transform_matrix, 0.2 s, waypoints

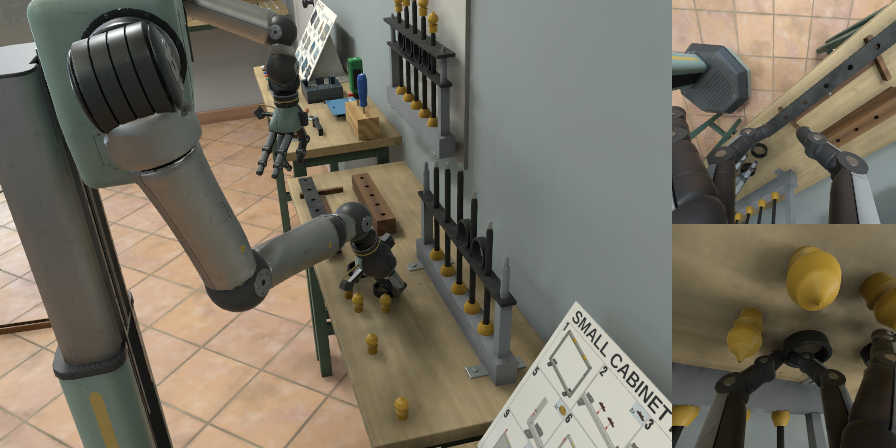R 471 139 801, 37 20 -91, -49 87 -1, 0, tips 0 -8 144, 23 96 135, 0 7 146, -23 97 134. L 320 466 1000, 0 1 -100, 71 71 0, 27, tips 0 24 145, 23 -102 129, 0 -22 147, -23 -102 129. Base. Camera 178 -1009 1618, 14 87 -48, 98 -20 -8
right matrix: -0.787 -0.492 0.371 0.471 -0.449 0.870 0.202 0.139 -0.422 -0.008 -0.906 0.801; gripper: 0.000; thumb: 0.000 -0.008 0.144; index: 0.023 0.096 0.135; middle: 0.000 0.007 0.146; ring: -0.023 0.097 0.134
left matrix: -0.706 0.708 0.000 0.320 0.708 0.706 0.005 0.466 0.004 0.004 -1.000 1.000; gripper: 0.027; thumb: 0.000 0.024 0.145; index: 0.023 -0.102 0.129; middle: 0.000 -0.022 0.147; ring: -0.023 -0.102 0.129
base: 0.000 0.000 0.000

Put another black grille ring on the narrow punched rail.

right matrix: -0.785 -0.495 0.373 0.471 -0.452 0.869 0.202 0.139 -0.424 -0.010 -0.906 0.831; gripper: 0.001; thumb: 0.000 0.019 0.126; index: 0.023 0.081 0.144; middle: 0.000 -0.034 0.114; ring: -0.023 0.087 0.141
left matrix: -0.708 0.706 0.002 0.321 0.706 0.708 0.004 0.466 0.001 0.004 -1.000 1.001; index: 0.023 -0.103 0.129; middle: 0.000 -0.021 0.147
